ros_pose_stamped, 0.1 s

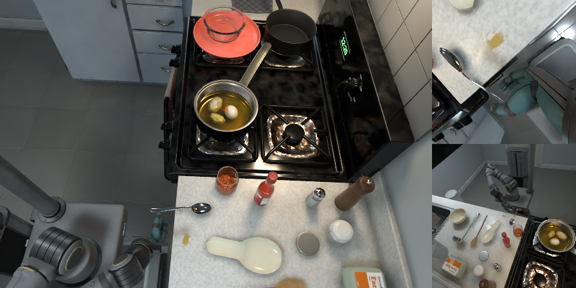R 319 107 922, 8 98 -17, 17 -18 -97, 31, tips 13 18 105, 20 62 105, 5 61 105. Camera 439 -152 1833, 4 49 -87, 100 2 5
pose: {position: {x: 0.3189, y: 0.1067, z: 0.9222}, orientation: {x: -0.762, y: -0.040, z: -0.086, w: 0.640}}
gripper: {position: 0.0310}
thumb: {thumb_x: 0.0126, thumb_y: 0.0178, thumb_z: 0.1047}
index: {index_x: 0.0201, index_y: 0.0615, index_z: 0.1050}
middle: {middle_x: 0.0051, middle_y: 0.0612, middle_z: 0.1053}

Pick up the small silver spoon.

pose: {position: {x: 0.3148, y: 0.1148, z: 0.9147}, orientation: {x: -0.804, y: -0.046, z: -0.086, w: 0.586}}
gripper: {position: 0.0253}
thumb: {thumb_x: 0.0131, thumb_y: 0.0226, thumb_z: 0.1041}
index: {index_x: 0.0201, index_y: 0.0592, index_z: 0.1050}
middle: {middle_x: 0.0051, middle_y: 0.0588, middle_z: 0.1048}
